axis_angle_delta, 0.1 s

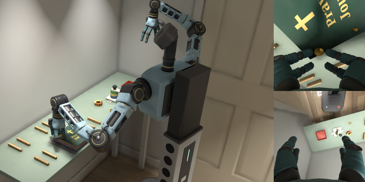R 406 -269 415, 0 0 -100, 0 100 0, 112, tips 19 -66 131, 19 66 131, -19 66 131, -19 -66 131. L 341 496 34, 3 8 -100, -93 36 0, 25, tips 19 20 109, 19 -21 109, -19 -21 109, -19 20 109. Base. Camera -856 1266 1104, 58 -66 -48, -72 -69 8

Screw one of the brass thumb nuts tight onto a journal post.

right position: 0.0 0.0 0.0; rotation: 0.01 1.00 0.00 0.1; thumb: 0.0 0.0 0.0; index: 0.0 0.0 0.0; middle: 0.0 0.0 0.0; ring: 0.0 0.0 0.0
left position: 0.1 -0.1 -0.1; rotation: -0.41 0.11 -0.90 0.3; gripper: 1.8; thumb: 0.0 -0.5 0.0; index: 0.0 0.5 0.0; middle: 0.0 0.5 0.0; ring: 0.0 -0.5 0.0
base: 0.0 0.0 0.0
